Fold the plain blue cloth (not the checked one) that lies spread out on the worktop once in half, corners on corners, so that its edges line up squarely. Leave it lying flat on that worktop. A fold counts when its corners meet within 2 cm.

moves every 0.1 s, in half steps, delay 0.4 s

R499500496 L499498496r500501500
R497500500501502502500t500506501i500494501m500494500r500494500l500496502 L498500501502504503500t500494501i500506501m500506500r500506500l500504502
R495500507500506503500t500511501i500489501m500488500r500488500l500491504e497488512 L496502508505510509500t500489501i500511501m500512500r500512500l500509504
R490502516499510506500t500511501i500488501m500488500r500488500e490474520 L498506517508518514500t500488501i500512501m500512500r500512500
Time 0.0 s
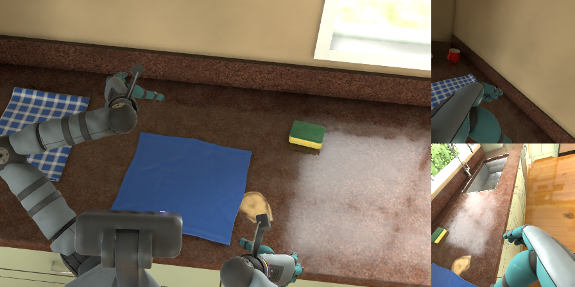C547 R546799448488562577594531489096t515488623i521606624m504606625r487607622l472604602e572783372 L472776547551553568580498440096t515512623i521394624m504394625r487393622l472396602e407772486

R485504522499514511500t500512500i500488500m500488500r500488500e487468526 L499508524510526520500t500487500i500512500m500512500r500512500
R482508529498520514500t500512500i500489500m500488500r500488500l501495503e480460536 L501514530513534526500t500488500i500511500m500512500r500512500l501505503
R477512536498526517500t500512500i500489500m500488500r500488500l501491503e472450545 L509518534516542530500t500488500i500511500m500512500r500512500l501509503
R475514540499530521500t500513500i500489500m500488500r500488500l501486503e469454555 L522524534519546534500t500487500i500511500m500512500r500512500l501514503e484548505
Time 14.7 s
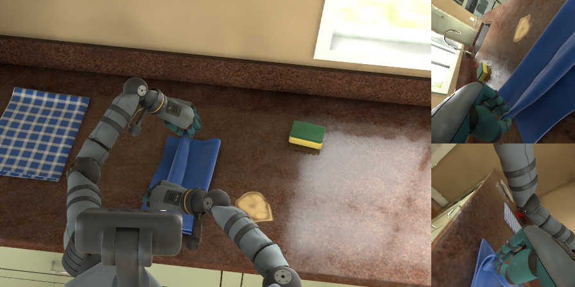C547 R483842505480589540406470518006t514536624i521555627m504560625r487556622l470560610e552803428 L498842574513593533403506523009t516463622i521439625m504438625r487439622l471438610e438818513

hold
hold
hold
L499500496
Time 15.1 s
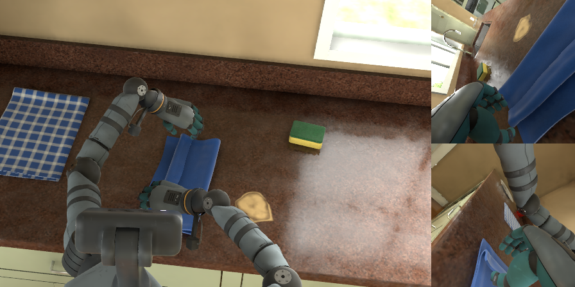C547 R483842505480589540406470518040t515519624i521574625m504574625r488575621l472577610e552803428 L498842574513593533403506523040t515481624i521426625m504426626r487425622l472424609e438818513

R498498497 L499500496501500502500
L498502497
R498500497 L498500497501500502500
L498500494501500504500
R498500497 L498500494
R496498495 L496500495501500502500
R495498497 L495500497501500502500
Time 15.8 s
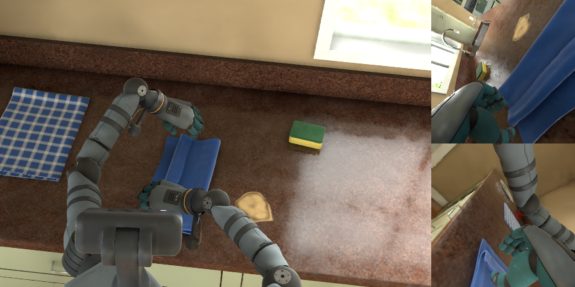C547 R483842505480589540406470518040t515519625i521574625m504574625r488575621l472577610e552803429 L497843574513593533403505523040t515481624i521426625m504426626r487425622l472424609e438818513

R495500497 L495500497500500503500
L498500497500500503500
L499500496501500502500
hold
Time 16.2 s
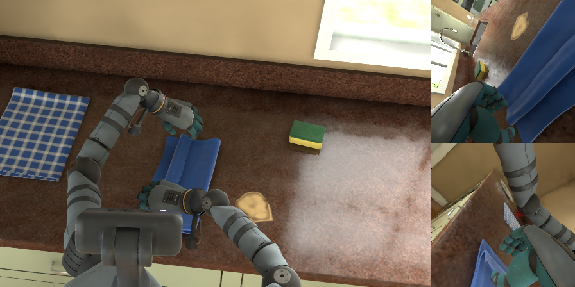C547 R483842506480589540406470518040t515519625i521574625m504574625r488575621l472577610e552803429 L497843574510593534403502523040t515481624i521426625m504426626r487425622l472424609e439818513

hold
hold
R500500500 L509496488502500509500
R501504502 L518496478505500519500
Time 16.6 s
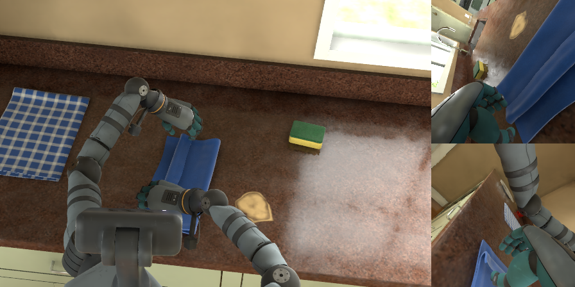C547 R482842506480589540406470518040t515519625i521574625m504574625r488575621l472577610e551803429 L496843575509594534403501523040t515481624i521426625m504426626r487425622l472424609e439818513

R502508503501500502500 L525500473507500522500
R505510503502500503500 L525504473505498522500
R504510505501500504500 L517510476503500520500
R501510504501500504500 L509512483504500518500
R494508502501500504500 L493508491504500512500
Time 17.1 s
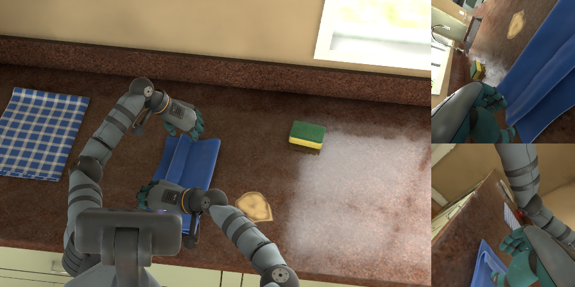C547 R482843506479589540406470518040t515519625i521574625m504574625r488575621l472577610e551803429 L498843573503593536403494523040t515481624i521426625m504426626r487425622l472424609e440818514

R486502501501500504500 L479502496502500506500
R477498503501500504500 L463500501
R468498505501500504500 L455498505
R462498504501500504500 L451498506
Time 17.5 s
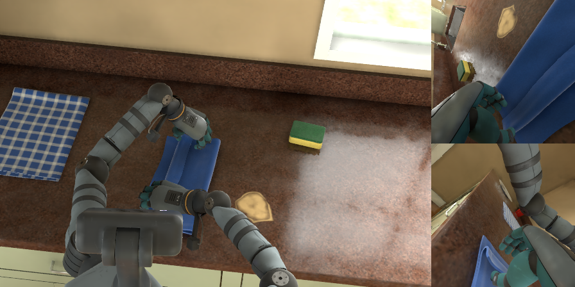C547 R483845508477588541407467518040t515519625i521574625m504574625r488575621l472577610e551807430 L501845569488591539405478522040t515481624i521426625m504426626r487425622l472424609e444818514

R460498504501500504500 L451498506
R461496505502500503500 L454496506
R462492504504500505500 L457494506
R467482503 L462484504
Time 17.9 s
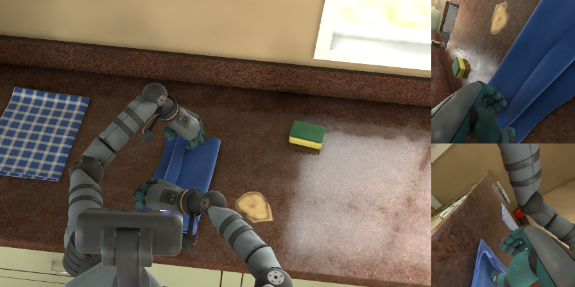C547 R478846510474587541408464517040t515519625i521574625m504574625r488575621l472577610e548809432 L494846570485591540406475522040t515481624i521426625m504426626r487425622l472424609e439817513

R476470501 L468470502
R492454496499500498500 L476454501499500496500
R508442491499500496500 L483442501499500493500
R532434485499500493500 L487434500498500491500
